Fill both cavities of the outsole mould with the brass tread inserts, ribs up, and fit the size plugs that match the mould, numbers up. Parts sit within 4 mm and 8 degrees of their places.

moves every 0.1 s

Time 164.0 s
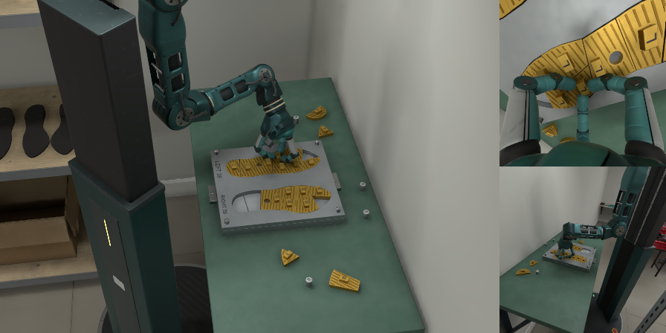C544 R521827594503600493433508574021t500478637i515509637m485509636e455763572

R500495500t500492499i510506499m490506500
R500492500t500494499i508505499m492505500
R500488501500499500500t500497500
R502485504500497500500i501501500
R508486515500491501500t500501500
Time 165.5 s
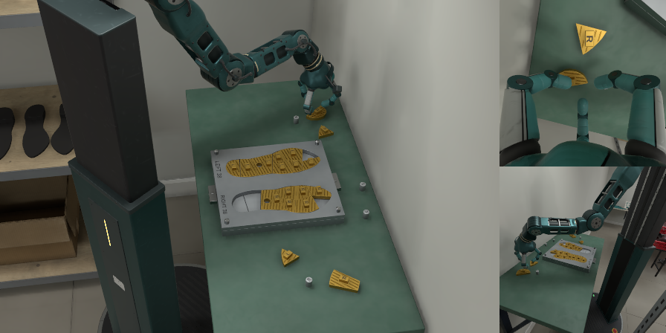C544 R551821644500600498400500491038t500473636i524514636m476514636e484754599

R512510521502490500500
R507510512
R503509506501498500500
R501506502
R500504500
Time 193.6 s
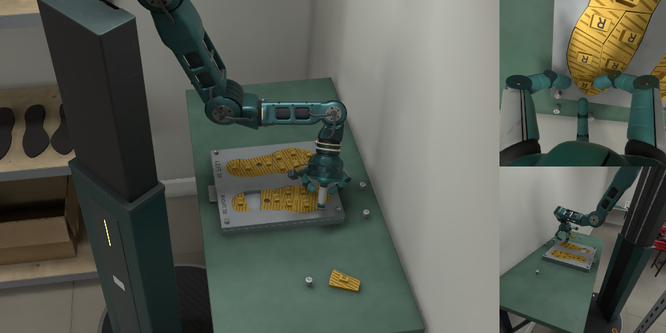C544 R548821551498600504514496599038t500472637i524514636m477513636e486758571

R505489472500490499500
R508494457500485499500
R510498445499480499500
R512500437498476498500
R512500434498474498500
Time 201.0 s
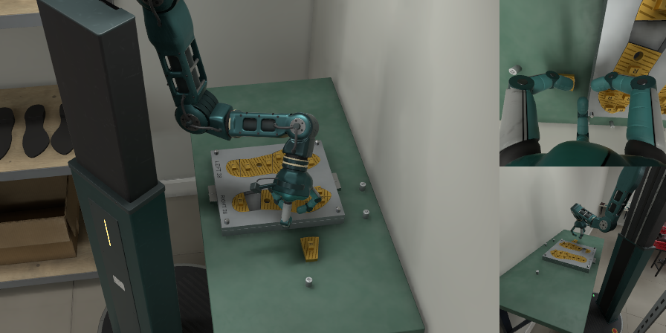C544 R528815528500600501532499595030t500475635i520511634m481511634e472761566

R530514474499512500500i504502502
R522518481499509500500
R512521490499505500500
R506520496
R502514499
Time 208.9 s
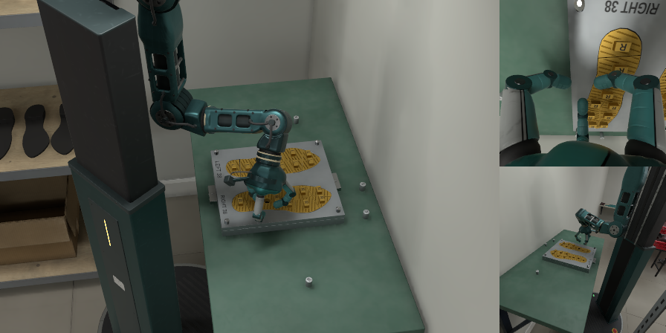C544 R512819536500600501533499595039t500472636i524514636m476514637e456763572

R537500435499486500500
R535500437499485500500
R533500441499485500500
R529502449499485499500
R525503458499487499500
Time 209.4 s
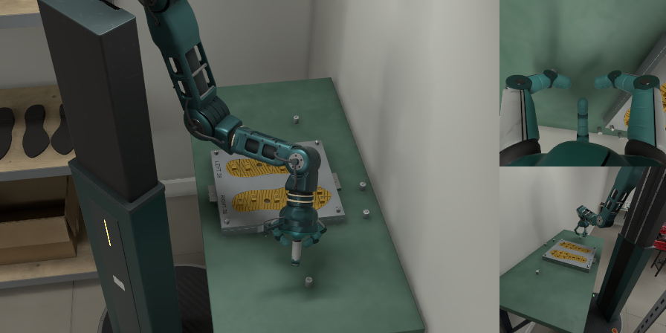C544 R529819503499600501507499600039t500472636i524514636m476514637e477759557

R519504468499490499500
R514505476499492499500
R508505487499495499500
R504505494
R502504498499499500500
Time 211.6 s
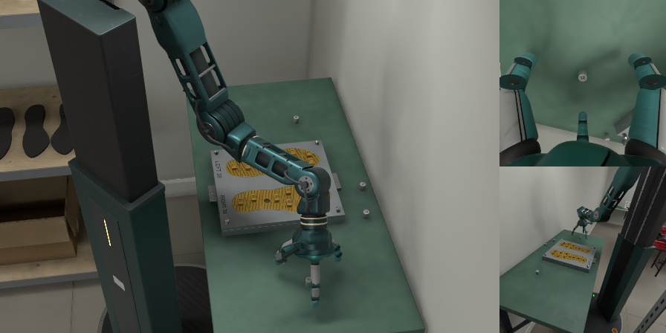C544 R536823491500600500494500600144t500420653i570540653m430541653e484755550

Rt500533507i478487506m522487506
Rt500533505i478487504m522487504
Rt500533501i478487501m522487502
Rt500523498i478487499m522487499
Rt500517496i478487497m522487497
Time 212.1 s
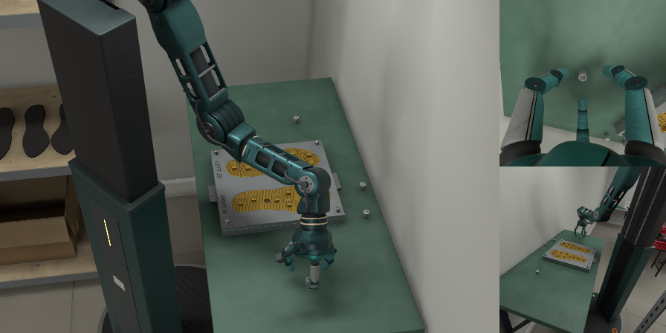C544 R536823491500600500494500600060t500467658i535520657m464521657e484755550

Rt500513495i480488496m520488496
Rt500509496i487492496m514492496
hold
hold
R499507500
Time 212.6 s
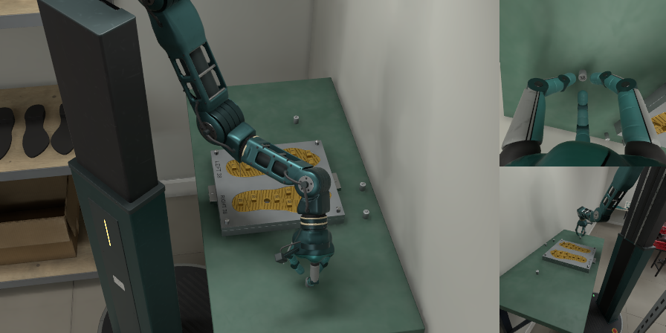C544 R536823491500600500494500600027t500478653i519511653m481511653e484755550

R499514500
R500514500
R500510500
R500506500
R500503500
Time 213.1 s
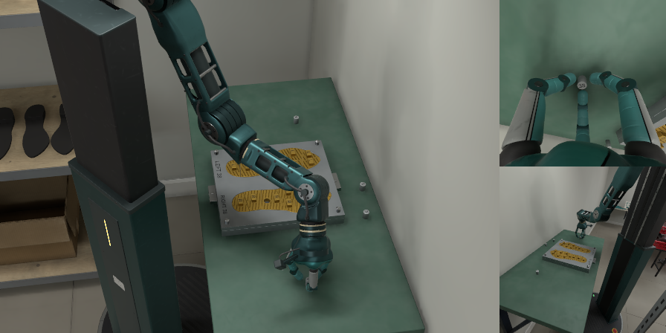C544 R536829492500600500494500600027t500478653i519511653m481511653e485755549

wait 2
Rt500506500i496497500m505497500
hold
Rt500506500i496497500m505497500
Rt500506500i495497500m505497500
Rt500506500i495497500m505497500
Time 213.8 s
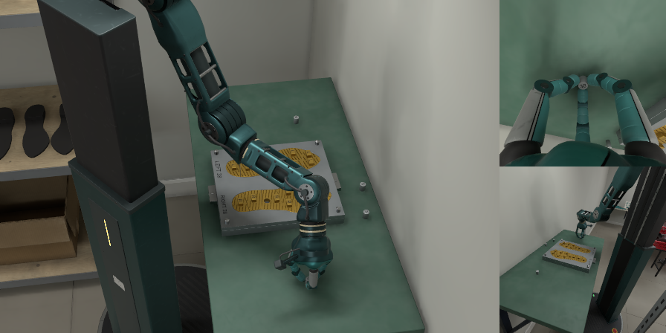C544 R536829491500600500494500600014t500486653i514508653m486508653e485755549

Rt500501499i495497499m501499499
R500501501t500504497i496498497m505497496
Rt500508496i492495495m510494494
Rt500507497i494496496m509495496
hold
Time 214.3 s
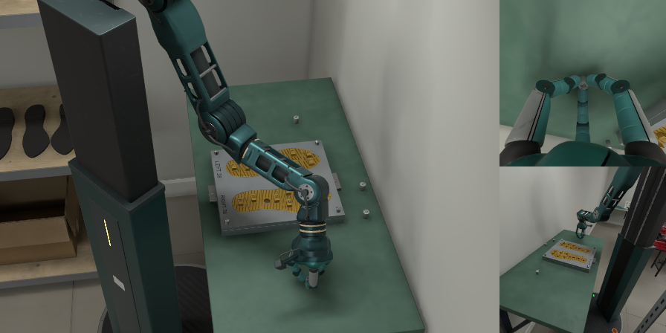C544 R536829492500600500494500600011t500487653i513507652m487507653e485755549

R500493500
R500482500
R499473501500502499500
R498468504500507500500
R496472509500516500500
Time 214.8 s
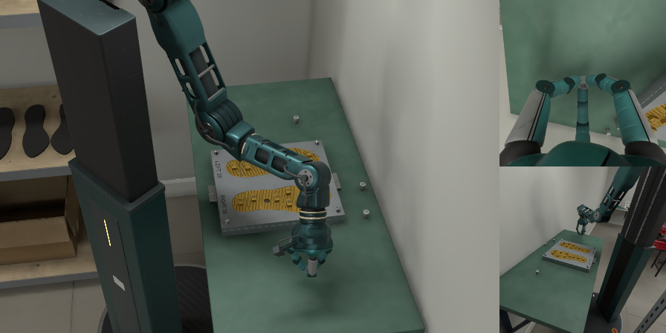C544 R535817493500600500501500600011t500487653i513507652m487507653e483756551

R494480514500527500500t500507497i492495496m509494495
R491489520500538498500t500508496i491495495m510494494
R491494525498546495500
R489495527497549491500
R487494527495550486500i491495495
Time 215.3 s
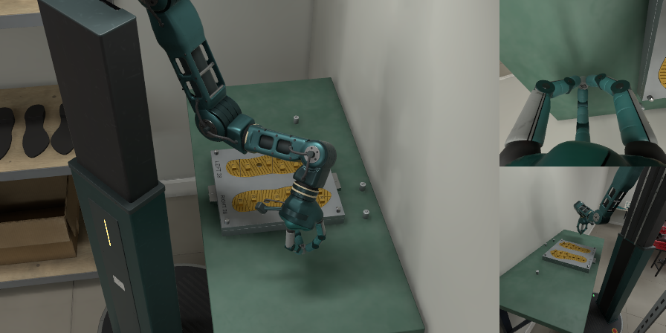C544 R531812505510599493570498572011t500487653i512507652m488507652e482757555

R487493526495547479500
R487492526495544473500
R487491525497541470500
R487492525502540468500
R488495526510540469500
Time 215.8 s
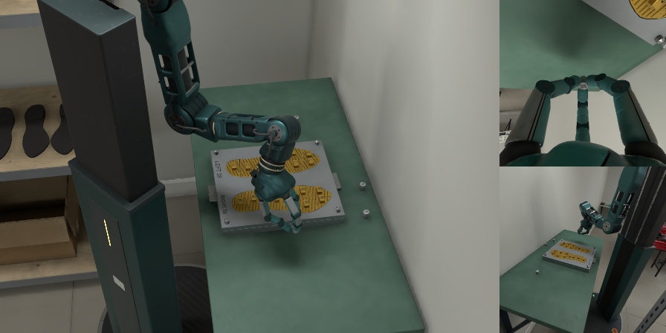C544 R526807518543584467590456504011t500487653i512507652m488507652e463763568

R488497527517540472500
R488498527523540476500
R488499527528539480500
R489501527531539484500
R489503527533540489500
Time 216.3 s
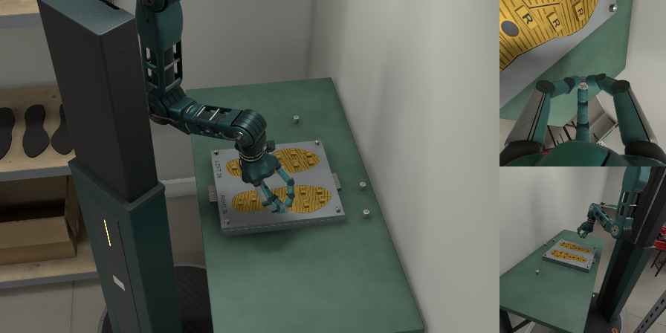C544 R520806533549581469542446427011t500487653i512507652m488507652e448763577

R490504526533540496500
R491505525533540503500
R492509524530538509500
R493514522526537514500
R493515520521534516500
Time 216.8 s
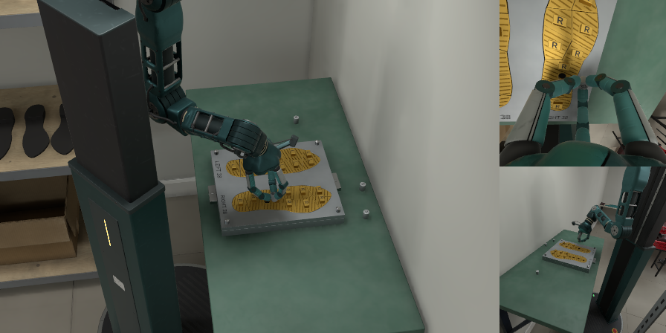C544 R515812546522597489479494402011t500487653i512507652m488507652e448763578

R493513517515530514500
R494511514510524512500
R496509511507518510500
R498507507504511508500
R499506503502505505500
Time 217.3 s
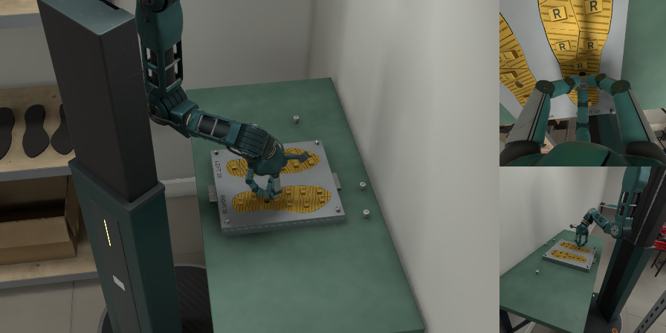C544 R512817553501600500448500415011t500487653i512507652m488507652e449763577

R500505501501502502500
R500503500
R500502500
hold
hold
R500500500
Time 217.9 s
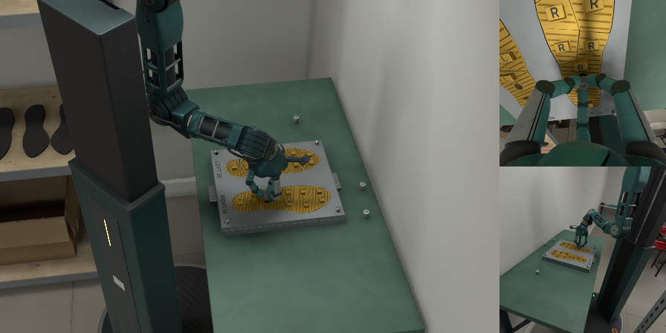C544 R512818553500600500447501415011t500487653i512507652m488507652e449763576

hold
hold
R500502500
R500503501501499501500
R500504501
R500504500
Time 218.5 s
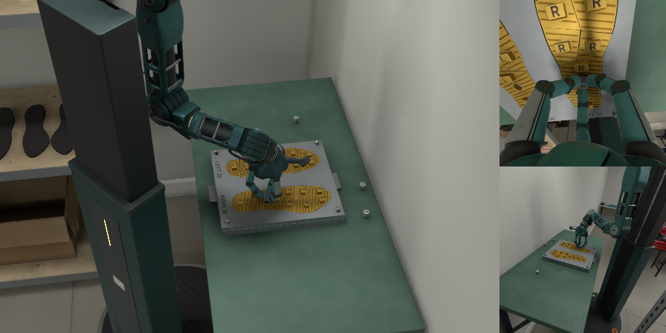C544 R512820553499600501447501415011t500487653i512507652m488507652e450763576

R500504500
R500503500
R500504500
R500505500
R500505500
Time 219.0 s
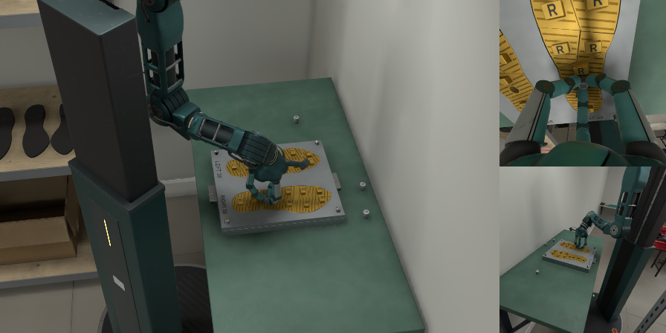C544 R512822553500600501447501415011t500487653i512507652m488507652e450763576

R500503500
R500502500
hold
Rm510493495
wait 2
R500502500t500504498i495497498m505496498
Rt500501500i499500500m501500500
Rt500499500i501500500m499500500
Rt500498500i502501500m498501500
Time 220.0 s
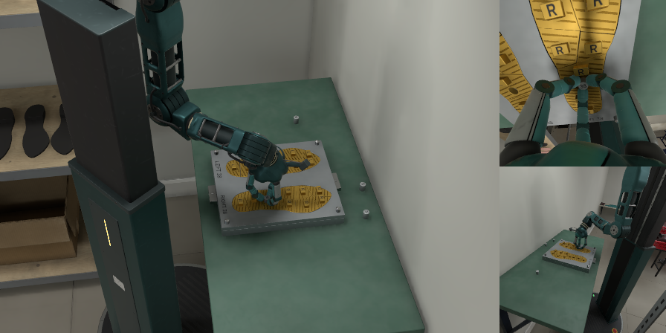C544 R512823553500600501447501415013t500486653i513508652m487508652e450763576

R500501500t500498500i502501500m498501500
R500499500t500497500i503502500m497502500
R500497500t500493500i505503500m494503500
R499494500t500493500m494504500
R499489500500500499500t500494500i502501500m496502500
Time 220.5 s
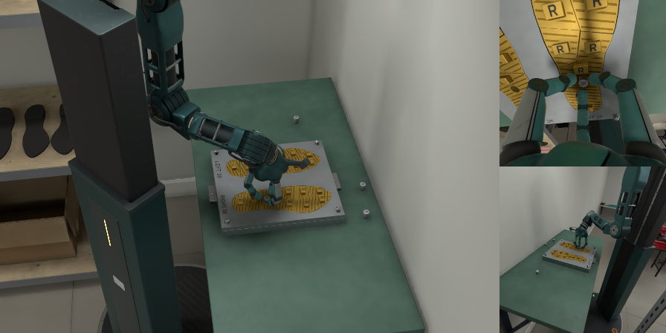C544 R512821553500600501447501415026t500479652i518511652m481511652e450763576

R500486500499498497500t500498500m500500501
R500486501497491494500t500501500m501499500
R498488503496482491500
R498489504493472488500
R498490504490464485500t500501500
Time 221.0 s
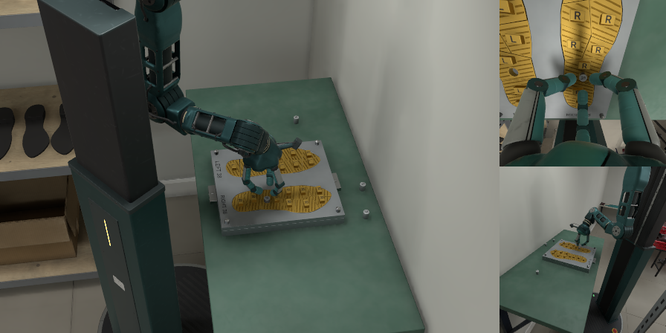C544 R512814554516599495477499403025t500479652i518511652m482510652e447763579

R498490504486460484500
R499489504482459483500
R500491504479458485500
R502494504477457488500
R505496503476457492500
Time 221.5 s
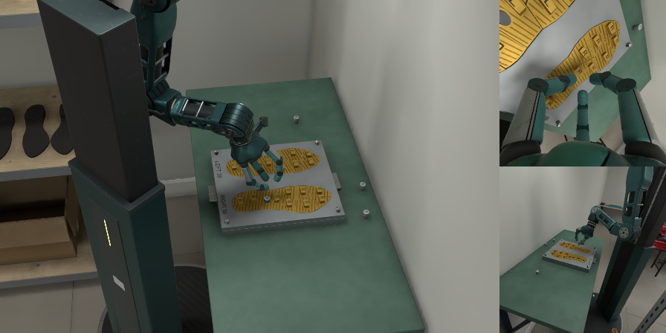C544 R513809556548586486546462420025t500480652i518511652m482510652e438761583

R507497502474458496500
R510498501473458500500
R513499500472459502500
R516499499473459505500
R519500499473459508500
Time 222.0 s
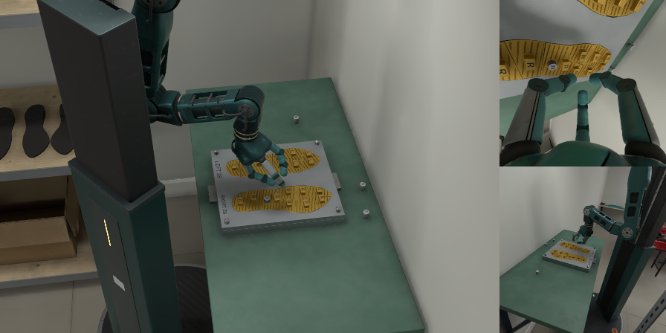C544 R520808555556582487582443499025t500480652i518511652m482510652e437761577

R523501498474459511500
R526503497477459514500
R528505495481460518500
R530506495484460522500
R532507495488459525500
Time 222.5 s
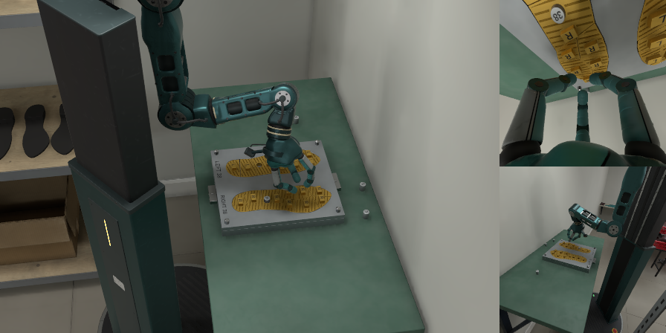C544 R534811553535593493565481574025t500480652i518511652m482510652e457763572

R534508495492458526500
R536507494494457523500
R539506493496455518500
R542505493498453513500
R544504493499452508500
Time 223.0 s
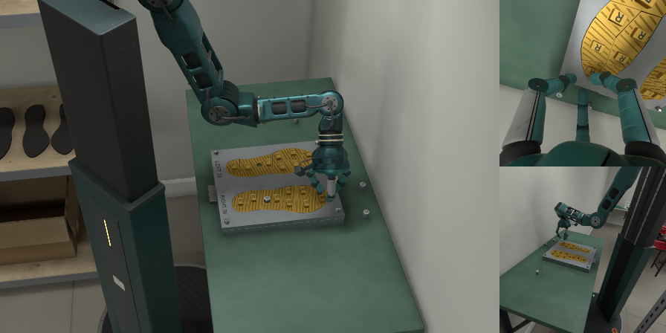C544 R554815549502600500491500600025t500480652i518511652m482510652e483759571

R543505493499454504500
R540506494500458501500
R536507495500463499500
R530508496500469498500
R523509497501476499500
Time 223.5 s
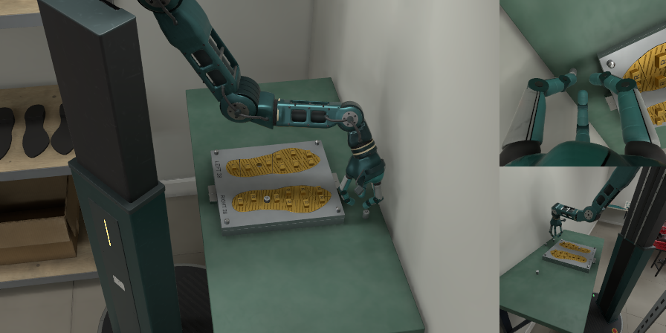C544 R573818546499600499430500572025t500480652i518511652m482510652e495753568

R517510498501483499500
R511510499501490498500
R505508500501495499500
R501506500
R500504500
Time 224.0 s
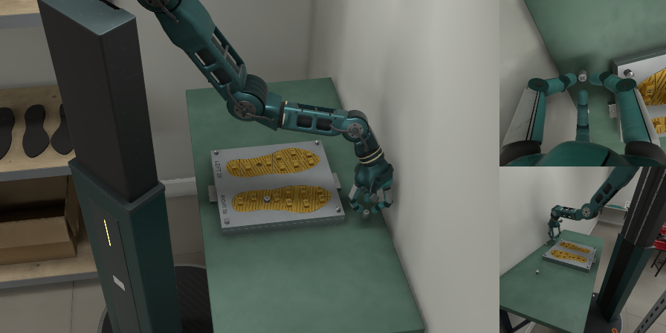C544 R577822545499600500421499561025t500480652i518511652m482510652e500750566

R500502500500500499500
hold
hold
R500507501t500499500m499500500
R500514501500499500500
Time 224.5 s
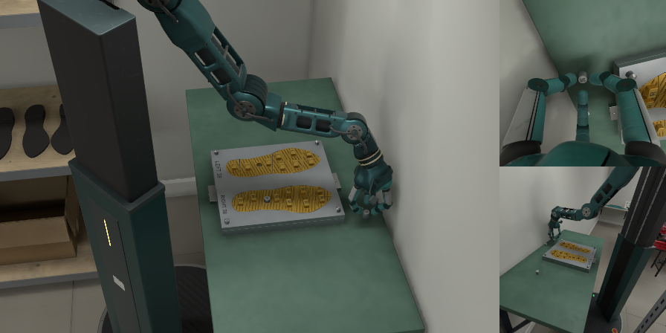C544 R577825545500600500421500561025t500479652i518511652m482511652e500750566

R500514501
R500510500
R500506500
R499503500
R500501500
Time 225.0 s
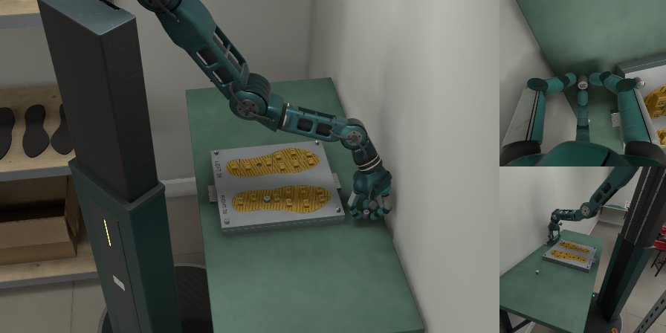C544 R577829545500600500420500560026t500479652i518511652m481511652e501749565

hold
R500500500
hold
Rt500503500i498499500m502499500
Rt500505500i496498500m504498500
Rt500505500
Rt500505500i496498500m504498500
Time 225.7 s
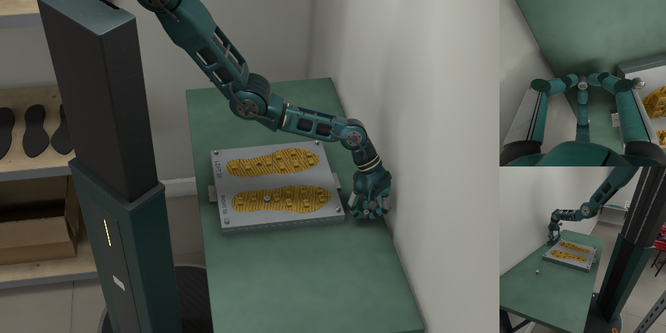C544 R577829545500600500420500560019t500483652i516509652m484509652e501749565

Rt500505500i496498500m504498500
Rt500505500i496498500m504498500
Rt500501500i499500500m501500500
Rt500503498i496498497m505497497
Rt500507496i491495495m509495495
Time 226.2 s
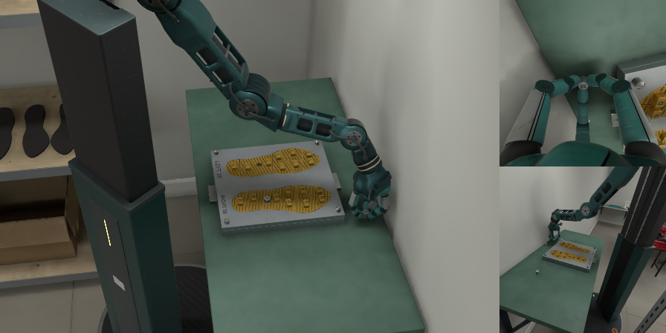C544 R577829545500600500420500560012t500487653i513507652m487508652e501749565

Rt500508496i490495495m510494495
Rm509495495
R499498499
R497497496
R492497490
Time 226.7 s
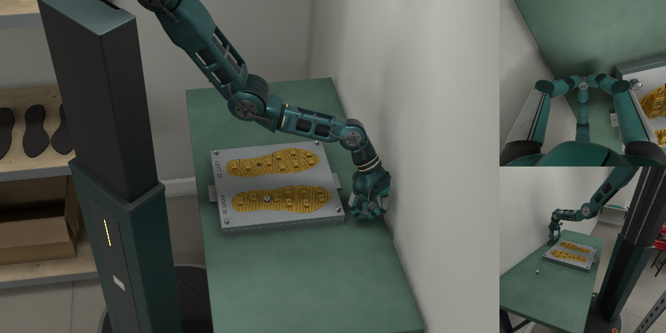C544 R576828544500600500420500560011t500487652i512507652m487507652e500750565

R486497484
R480498478
R477500474
R479501476
R483501481
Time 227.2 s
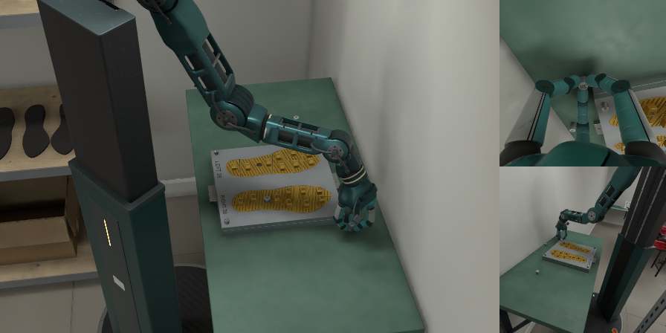C544 R565828533500600500420500560011t500487652i512507652m487507652e491755562

R490501488
R495502494
R499502498
R499502500
R500501500
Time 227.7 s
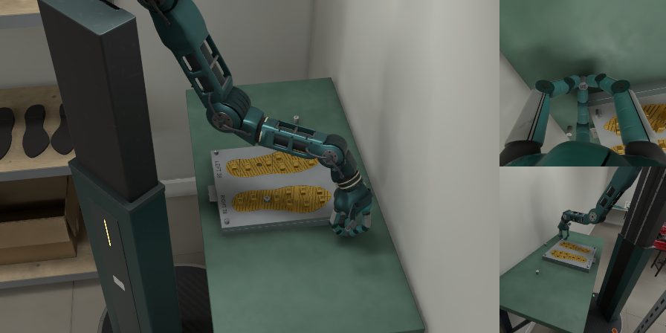C544 R563829530500600500420500560011t500487652i512507652m487507652e488756561

hold
hold
Rt500505498i494496497m507496497
R500499500t500502499i498499499m502499499
Rt500499500i501500500m499500500
Rt500499500i501501500m499501500
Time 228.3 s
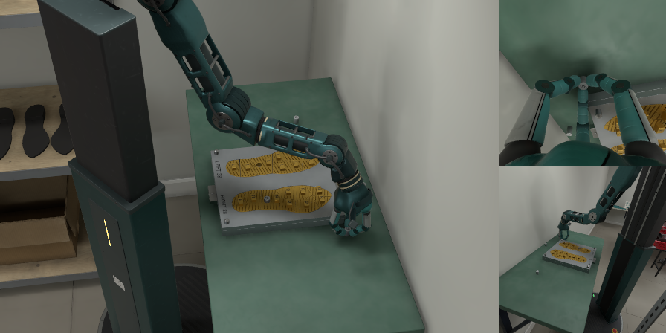C544 R563829530500600500420500560013t500486653i513508652m486508652e488756561

R500499500t500498500i501501500m499501500
R500497501t500498500i502501500m498501500
R500490501500501500500t500494500i504503500m496502500
R499484501500502500500
R496483501500509500500t500496500
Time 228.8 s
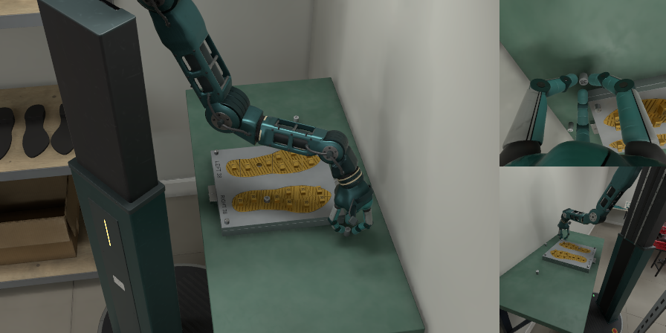C544 R563825530500600500421500562023t500480653i517510652m483510653e487756562

R491486503500518500500
R486491505500530500500
R483496506500540500500
R481499507500547500500
R480500508500551500500
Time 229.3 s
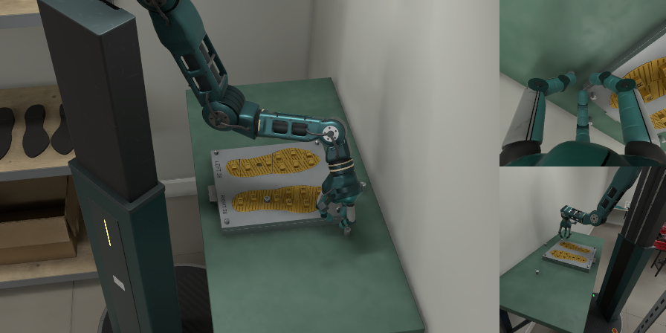C544 R556820533501600500469500595026t500479653i518511652m482511653e486757565

R480499507500552498500
R481498506500552496500
R482497506501552492500
R484496506501550488500
R485495506502549484500
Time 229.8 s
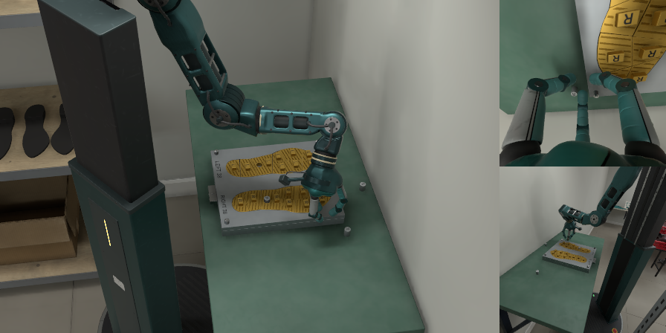C544 R547819537513599495559496581026t500479653i518511652m482511653e485758567

R487493505504547479500
R489493504507545476500
R491493502510544475500
R494494501514545478500
R497496500518545481500
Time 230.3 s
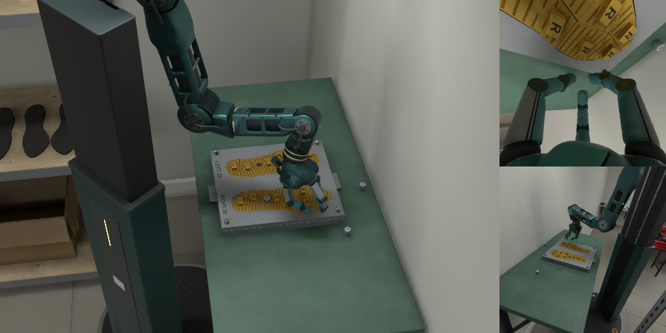C544 R542815539544588483590457509026t500479653i518511652m482511653e469762568

R501499499522545486500
R504501499525545492500
R507502498526544498500
R509503496526544503500
R511505495524544509500
